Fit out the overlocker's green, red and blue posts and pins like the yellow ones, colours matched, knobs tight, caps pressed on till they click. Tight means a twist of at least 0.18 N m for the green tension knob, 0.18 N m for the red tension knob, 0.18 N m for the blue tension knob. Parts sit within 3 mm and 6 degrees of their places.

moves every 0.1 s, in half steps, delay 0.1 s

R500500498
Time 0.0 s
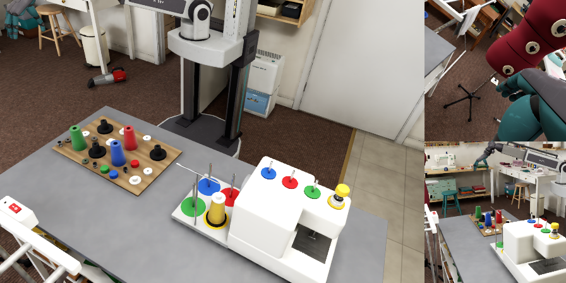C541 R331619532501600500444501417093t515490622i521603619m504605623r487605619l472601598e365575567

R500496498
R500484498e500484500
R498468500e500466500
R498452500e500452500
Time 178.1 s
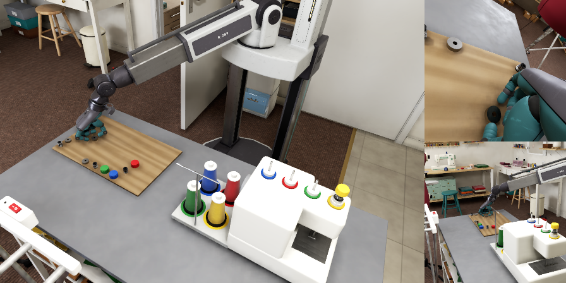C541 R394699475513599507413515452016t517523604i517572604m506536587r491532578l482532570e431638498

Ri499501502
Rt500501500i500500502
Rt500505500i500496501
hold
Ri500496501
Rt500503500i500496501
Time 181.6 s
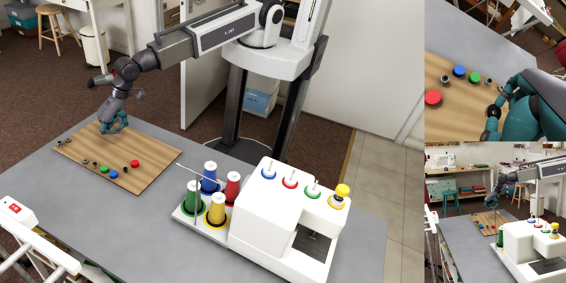C541 R429672454512599512429517431002t518531605i519563605m507533572r492529566l483531558e460613485

R590462445500480498500
R590464445500482498500
R592464445500482498500
R592464445502480498500
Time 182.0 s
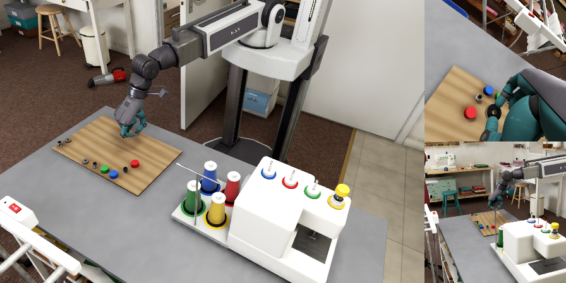C541 R449664443510598514439517422002t518531605i519563605m507533572r492529566l483531558e475606477

R592464445501480496500
R590464445499480496500
R590464445500480498500
R592464445500482498500
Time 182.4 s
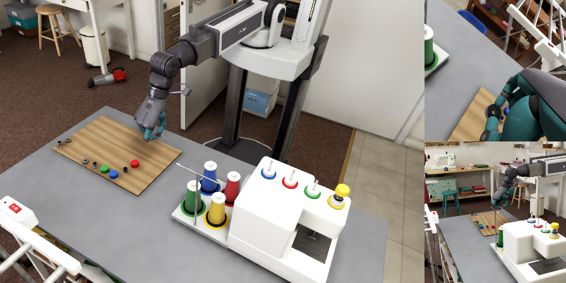C541 R468656431508598516451519415002t518531605i519563605m507533572r492529566l483531558e489600469

R591464443500482498500
R592464445502480498500
R590462445502480498500
R590464445499482496500
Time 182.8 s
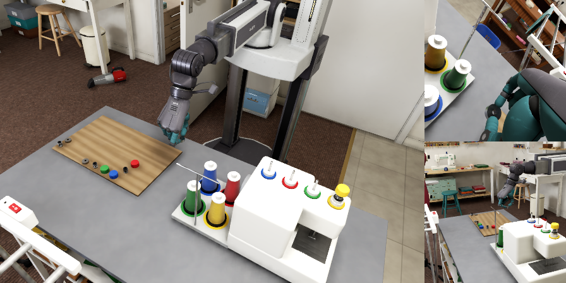C541 R488648420506598519464520409002t518531605i519563605m507533572r492529566l483531558e503593459

R590462445499482496500
R590464445500480498500
R590464445500480498500m500500499r499500497
R588466448502482498500
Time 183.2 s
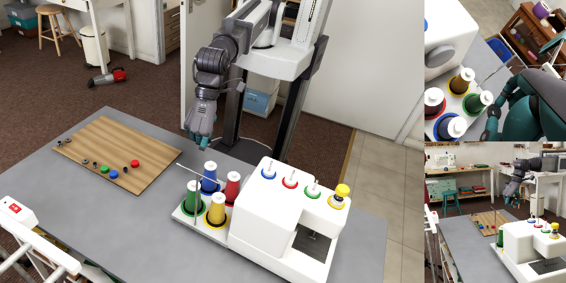C541 R505641410505598519476520405002t518531605i519563605m507533572r492529566l483531558e513588452

R586466448500482498500
R584470448500482498500
R583472451500484498500
R581474451502484498500
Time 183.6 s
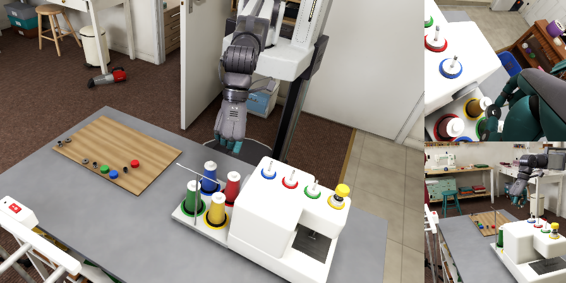C541 R526634397502598521490521403002t518531605i519563605m507533571r492529565l483531558e529581439

R577480454500488498500
R571488457500494498500
R557502465
R540512474
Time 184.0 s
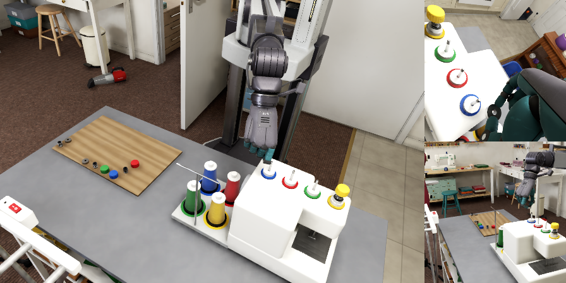C541 R541632388501598521495521402002t518531605i519563605m507533571r492529565l483531558e541579430

R520512486
hold
hold
R496500501500500498500
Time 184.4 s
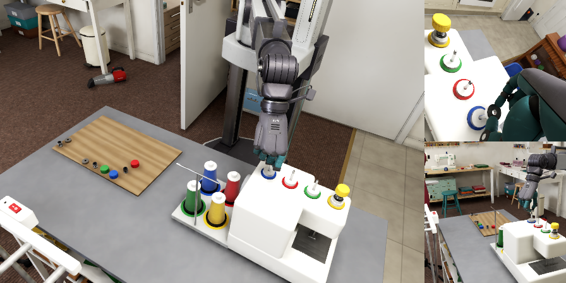C541 R544633387502598521495521402002t518531605i519563605m507533571r492529565l483531558e543580428

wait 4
R496498501
hold
R496498503
hold
